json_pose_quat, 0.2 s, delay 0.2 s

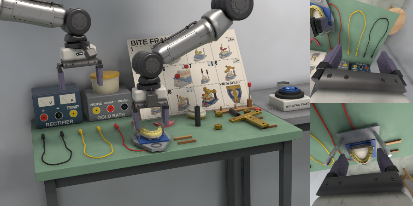R -32 1 916, -1 0 -100, -10 -99 0, 76. L -7 190 1054, 0 0 -100, 0 100 0, 94. Base. Camera -1326 369 1337, 93 -27 -26, -30 -95 -6
{"right": {"position": [-0.032, 0.001, 0.916], "rotation": [0.002, -0.999, 0.052, 0.004], "gripper": 0.076}, "left": {"position": [-0.007, 0.190, 1.054], "rotation": [0.000, 0.000, -1.000, 0.000], "gripper": 0.094}, "base": [0.000, 0.000, 0.000]}

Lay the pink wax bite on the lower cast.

{"right": {"position": [-0.015, -0.008, 0.982], "rotation": [-0.001, -0.983, 0.183, 0.004], "gripper": 0.085}}
